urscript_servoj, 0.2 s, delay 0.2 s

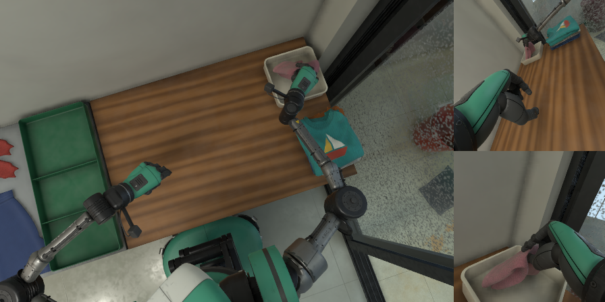R joints 64 66 -64 81 0 -55 116, 673 -556 124, 63 -24 -74, 33 -77 54, 0, tips 6 40 122, 23 50 125, 6 45 63, -10 43 56, -22 42 51. L joints 88 54 -68 126 88 -53 5, 431 8 221, 9 -23 -97, -39 89 -24, 17, tips 15 -24 124, 15 -70 125, 6 -43 74, -10 -40 66, -21 -39 60. Torso joints 203. Base. Camera 301 -155 1164, 16 -5 -99, -32 -95 0
servoj([1.1255, 1.1536, -1.1202, 1.4084, -0.0034, -0.9527, 2.0163]) # right
rq_move(255) # right
set_thumb([0.006, 0.040, 0.122]) # right
set_index([0.023, 0.050, 0.125]) # right
set_middle([0.006, 0.045, 0.063]) # right
set_ring([-0.010, 0.043, 0.056]) # right
set_little([-0.022, 0.042, 0.051]) # right
servoj([1.5324, 0.9433, -1.1936, 2.1915, 1.5324, -0.9200, 0.0830]) # left
rq_move(209) # left
set_thumb([0.015, -0.024, 0.124]) # left
set_index([0.015, -0.070, 0.125]) # left
set_middle([0.006, -0.043, 0.074]) # left
set_ring([-0.010, -0.040, 0.066]) # left
set_little([-0.021, -0.039, 0.060]) # left
set_torso([0.203])
set_base([0.000, 0.000, 0.0000])

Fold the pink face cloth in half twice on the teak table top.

servoj([1.0978, 1.1663, -1.1120, 1.4605, 0.0320, -1.0381, 2.0435]) # right
set_thumb([0.017, 0.051, 0.120]) # right
set_index([0.020, 0.037, 0.119]) # right
set_middle([0.006, 0.045, 0.062]) # right
set_ring([-0.011, 0.042, 0.057]) # right
set_little([-0.021, 0.041, 0.051]) # right
set_thumb([0.015, -0.023, 0.124]) # left
set_index([0.015, -0.069, 0.125]) # left
set_middle([0.007, -0.043, 0.074]) # left
set_base([0.000, 0.000, 0.0004])
